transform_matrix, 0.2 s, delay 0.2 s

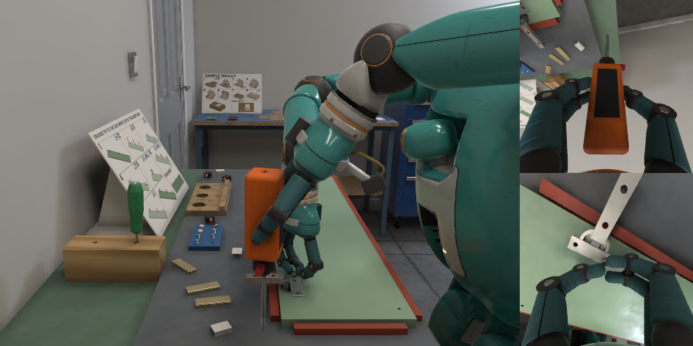R 412 100 49, 2 -2 -100, 53 -85 2, 0, tips 0 -10 129, 12 8 130, -12 5 129. L 478 349 251, 53 -13 -84, 24 97 0, 35, tips 0 27 146, 12 -26 146, -12 -26 146. Base. Camera 498 859 461, -2 -96 -27, -100 2 1
right matrix: 0.846 0.532 0.019 0.412 0.532 -0.846 -0.016 0.100 0.008 0.024 -1.000 0.049; gripper: 0.000; thumb: 0.000 -0.010 0.129; index: 0.012 0.008 0.130; middle: -0.012 0.005 0.129
left matrix: -0.816 0.238 0.527 0.478 0.202 0.971 -0.127 0.349 -0.542 0.003 -0.840 0.251; gripper: 0.035; thumb: 0.000 0.027 0.146; index: 0.012 -0.026 0.146; middle: -0.012 -0.026 0.146
base: 0.000 0.000 0.000

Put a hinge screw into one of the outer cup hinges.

right matrix: 0.846 0.532 0.019 0.411 0.532 -0.846 -0.016 0.101 0.008 0.024 -1.000 0.045; thumb: 0.000 -0.008 0.127; index: 0.012 0.006 0.129; middle: -0.012 0.006 0.129
left matrix: -0.815 0.238 0.528 0.478 0.202 0.971 -0.127 0.348 -0.543 0.003 -0.840 0.252; gripper: 0.020; thumb: 0.000 -0.004 0.133; index: 0.012 0.001 0.135; middle: -0.012 0.000 0.136
